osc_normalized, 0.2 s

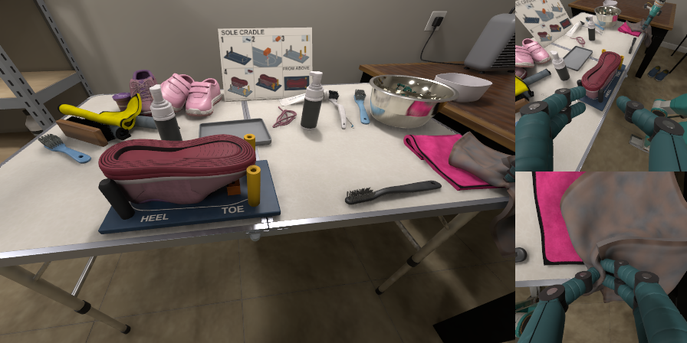R 414 -534 41, 21 0 -98, 2 -100 0, 0, tips 0 -9 146, 12 7 147, -12 6 146. L 360 310 274, 37 -73 -58, -89 -45 -1, 40, tips 0 29 146, 12 -28 147, -12 -28 146. Base. Head -6 41. Camera 189 -9 296, 75 -8 -66, -10 -99 0

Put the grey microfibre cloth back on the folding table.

[0.003, 0.035, -0.056, 0.000, 0.000, 0.000, 1.00, 0.000, 0.000, 0.000, 0.000, 0.000, 0.000, 0.000, 0.000, 0.000, 0.000, 0.000, 0.000, 0.000, 0.000, 0.000, 0.37, 0.000, 0.000, 0.000, 0.000, 0.000, 0.000, 0.000, 0.000, 0.000, 0.000, 0.000, 0.000, 0.000, 0.000]
